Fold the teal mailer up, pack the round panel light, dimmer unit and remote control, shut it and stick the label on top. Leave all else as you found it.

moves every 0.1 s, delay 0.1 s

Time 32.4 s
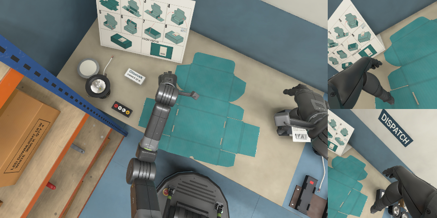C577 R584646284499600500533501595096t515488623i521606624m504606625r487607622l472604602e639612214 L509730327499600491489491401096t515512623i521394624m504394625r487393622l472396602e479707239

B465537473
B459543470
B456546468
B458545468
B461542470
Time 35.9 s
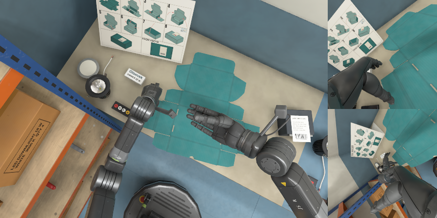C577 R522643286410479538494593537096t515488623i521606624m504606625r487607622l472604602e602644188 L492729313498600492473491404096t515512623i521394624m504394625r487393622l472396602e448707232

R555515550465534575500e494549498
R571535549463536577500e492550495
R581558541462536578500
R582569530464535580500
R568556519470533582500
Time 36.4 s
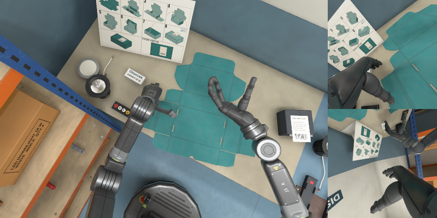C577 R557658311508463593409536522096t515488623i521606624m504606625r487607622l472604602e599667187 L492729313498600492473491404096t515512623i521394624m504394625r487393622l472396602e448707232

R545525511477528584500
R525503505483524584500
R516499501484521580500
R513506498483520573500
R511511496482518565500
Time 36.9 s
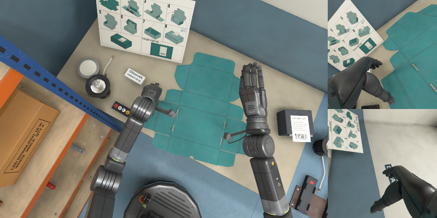C577 R576672316544541580445442560096t515488623i521606624m504606625r487607622l472604602e590679188 L492729313498600492473491404096t515512623i521394624m504394625r487393622l472396602e448707232

R505516492480516558500e486496509
R502522488478514550500
R508541482474513538500
R525569474471510520500e496507499
R538585468470505505500e499511495
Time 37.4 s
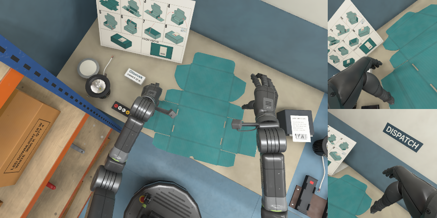C577 R579690309495590542526460588096t515488623i521606624m504606625r487607622l472604602e583679192 L492729313498600492473491404096t515512623i521394624m504394625r487393622l472396602e448707232

R542585463472501497500e501512494
R535570464476499496500e502508494
R526557465480499497500e502507495
R519545469484499498500e501505496
R513532476488499499500e501504497
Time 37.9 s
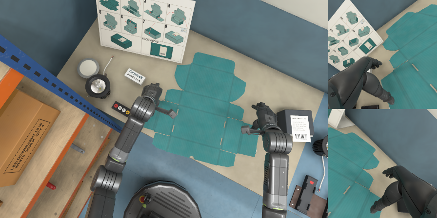C577 R595727291497600501527500596096t515488623i521606624m504606625r487607622l472604602e584684189 L492729313498600492473491404096t515512623i521394624m504394625r487393622l472396602e448707232

R509520484492499499500e500501499
R504509492
hold
hold
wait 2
R500498498
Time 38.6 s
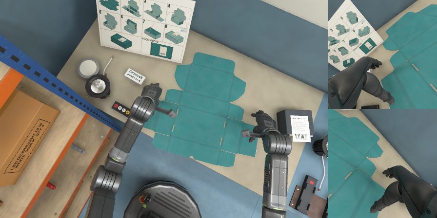C577 R598735285498600491526509596096t515488623i521606624m504606625r487607622l472604602e584685188 L492729313498600492473491404096t515512623i521394624m504394625r487393622l472396602e448707232

R500497497
hold
hold
hold
R501501500t500502501i500498501m500497500r500497500l500498501 L500503500t500498501i500502501m500503500r500503500l500502501
R501503500t500507502i500497501m500498500r500495500l500496502 L500508501t500493502i500503501m500502500r500505500l500504502
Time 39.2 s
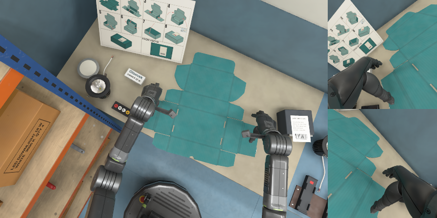C577 R598734285498600492526509596096t515488623i521606624m504606625r487607622l472604602e584686187 L492729313498600492473491404096t515512623i521394624m504394625r487393622l472396602e448707232

R500505500t500502501i500498501m500498500r500498500l500499501 L500511501t500498501i500502501m500502500r500502500l500501501
R500505500t500505501i500494501m500495500r500495500l500499501 L500510501t500495501i500506501m500505500r500505500l500501501
R501506500i500495500 L500510501t500497500i500505500
R501505500t500505500i500497500m500495500r500495500l500497502 L500511501t500495500i500503500m500505500r500505500l500503502
R501505500m500495500r500496500l500496502 L500511501500499500500m500505500r500504500l500504502
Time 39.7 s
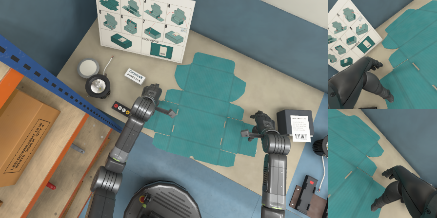C577 R598737285498600491526509596091t515493624i521597627m504601625r488600622l472602604e583685188 L492734314498600492473491404090t515507624i521403627m504399625r488400622l472398604e448708231

R501507500i500502498m500495500r500496500l500496502 L500512501i500498498m500505500r500504500l500504502
R500511500i500500498m500496500 L500515500i500500498
R499516498500500501500t500502500i500503499l500498501 L500519498t500498500i500497499m500502500r500502500l501502501
R499515494t500519501i500494501m500493500 L499517495t500481501i500506501m500507500
R499512489t500502500i500499500m500499500 L498512491t500498500i500501500m500501500
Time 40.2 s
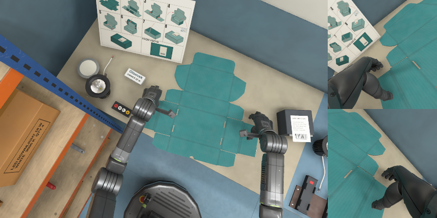C577 R599742286498600491526509596083t515497624i521595626m504595625r488595622l472597606e582685189 L492741315498600491474491404083t515503624i521405626m504405625r488404622l472403606e448709229

R499506484500501500500t500509500i500495500m500498500 L499505487t500492500i500505500m500502500
R499501479500502500500t500491499i500502499m500503500 L501501483500502500500t500509499i500499499m500497500
R500501472500503500500i500501499m500502500 L505500481500503500500i500500499m500498500
R502501467500504500500m500502500 L508500481499504501500t500506499
R503501464499504500500 L510500481499504501500m500499500
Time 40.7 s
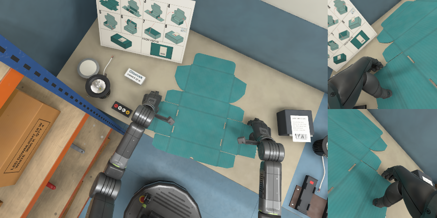C577 R598745280497600492528509596075t515504625i521594626m504593625r488595622l472596607e585695180 L492745310498600492472492404075t515496625i521406626m504406625r488405622l473404607e446713224

R504500464499504500500 L510500480499505500500
R503500464499504501500i500499500 L510501480499505500500i501500500
R503500464499505501500i500498500 L510500480499505500500m500501501
R503500464499505500500 L510500480499505500500
R504500465499505500500 L510501480499505500500
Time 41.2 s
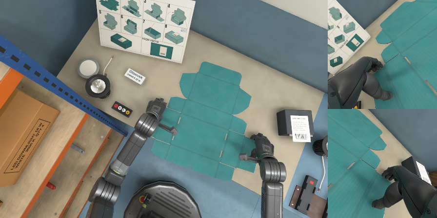C577 R599745263497600493534508594081t515499625i521595625m504595625r488595622l472596607e590706164 L496745301497600493466492406081t515500624i521405625m504404625r488405622l473404607e445715220

R504500465499504500500 L510501480499505500500i500501500
R503500465499504501500m500499500 L510501480499505500500m501502500
R502501464499504501500 L510501480499505501500
R503501465499505501500 L510501480499504501500m501503500
R503501467499505500500m499498501 L509501481499504500500
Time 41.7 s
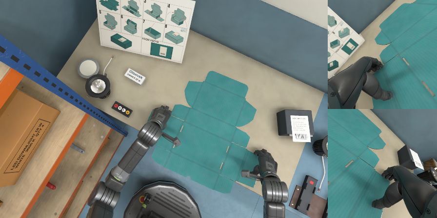C577 R601745244496600493542508590081t515499625i521594625m504595625r488595622l472596607e593711149 L501745291496600493458492410080t515500624i521406625m504405625r488405622l473404607e444718216

R503501471499504500500 L507501484499504500500
R502501481e505500484 L505501490i500501501
hold
hold
Ri500499501m500499500
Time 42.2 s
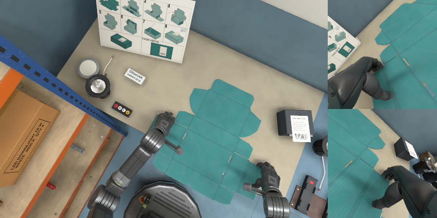C577 R602745233496600493547508588080t515499625i521594625m504594626r488595622l472596607e594713138 L504745285496600493453492412079t515500624i521406626m504406625r488405622l473404607e444719213

Ri500500501
R500494500 L500495500i500499500
R501482502 L502483502
R496473501503500498500t500499500i500502500r500498500l501498501 L507475503498501501500t500499500i500498500r500503500l500503501
R486473495509499496500t500506501i500498500m500498500 L514475502497502502500t500493501i500502500m500501500
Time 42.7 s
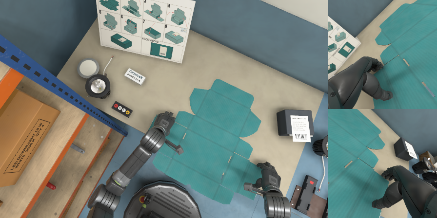C577 R602743233496600493547508588079t515499625i521594626m504593626r488595622l472596607e595712139 L505743286496600493453492412079t515500624i521406626m504407625r488405622l473404607e444718214

R475480487513498494500t500501500i500500499 L519482499497503502500t500497500i500500499m500502500r500502500l500501500
R471485483515497493500t500502499i500498499r500497500l500498501 L521488497497504502500t500496500i500503500m500504500r500503500l500502501
R469488483516497492500t500500499i500497500m500497500r500496500l500497501 L520492496496504502500t500498500i500503500m500505500r500505500l500504502
R470490483516497493500t500502500i500496500 L520493497496504502500t500497500i500505500m500505500r500505500
R469490483516497493500t500505500i500495500m500496500r500496500l500497501 L520494497496504502500t500496500m500505500r500505500l500506501
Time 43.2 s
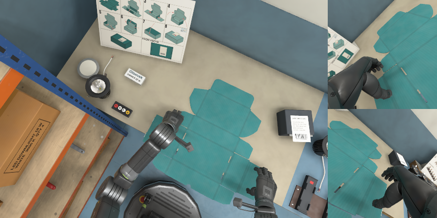C577 R593734230505599511544488589076t515502625i521593625m504592626r488592622l473594608e592716128 L512735286492599488450486415072t515496625i521407625m504410625r488409622l473407608e453715222

R469491483516497493500t500511500i500495500m500498499 L521495497496503502500i500504500m500504500r500504500
R470492484517498493500t500501500i500499500m500498500l500497501 L521495496496503503500t500497500i500505500m500505500r500505500l500504500
R470494484517498493500t499500500i500499500r500498500 L521495497497503503500t500496500i500505500r500504500l500503500e512489515
R470496483516498493500t500507500i500494500m500496500r500497500l500497500 L521497497497504503500i500504500m499505500r500505500l500505500e509487516
R469499484516497493500t500501500i500498500m500498500r500498500 L520499498496504502500t500496500i500505500r500504500e510487515
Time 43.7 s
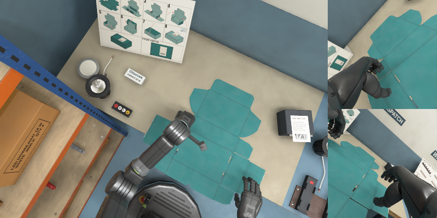C577 R577728222517589542536455582066t515507625i521587625m504587625r488587622l473589609e580720109 L524733283487597481445477420059t515491625i521415625m505418625r488417622l473415609e462710227

R469501484516497493500m500499500r500497500l500498500 L522499497496504502500t500496500i500505500m500505500r500505500l500504500e513486513
R470504484516498494500t500506500i500496500m500496500e457496463 L522500496496503502500t500496500i500505500m500504500r500504500l500503500e512485514
R472506485515498494500t500501500i500498500m500498500l500498500 L521501497496503503500t500496500i500505500m500505500r500505500l500504500e511485514
R473508486514498495500t500505500i500497500r500498500 L519503498496503503500t500496500i500505500m500504500r500504500l500504500e511485513
R475510487513498495500t500510498i500494499m500496499r500497500l500498500e464492478 L519503498497503502500t500496500i500505500m500505500r500505500l500504500e512486510
